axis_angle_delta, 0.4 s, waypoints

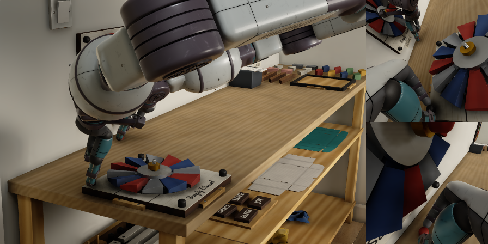R 884 96 21, 43 20 -88, 48 -88 3, 6, tips 22 37 153, 24 73 155, 9 54 85. L 618 434 44, 17 12 -98, -71 71 -3, 3, tips 21 -40 153, 24 -73 155, 9 -55 86. Base. Camera -402 1255 531, 65 -72 -27, -74 -67 2

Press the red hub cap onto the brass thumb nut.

right position: 0.0 0.0 -0.2; rotation: -0.54 0.83 -0.10 0.1; gripper: 0.0; thumb: 0.0 0.4 -0.1; index: 0.0 -0.4 -0.1; middle: 0.0 0.0 0.1
left position: 0.0 0.0 -0.1; gripper: 0.6; thumb: 0.0 0.2 0.0; index: 0.0 -0.2 0.0; middle: 0.0 0.0 0.1
base: 0.0 0.0 0.0
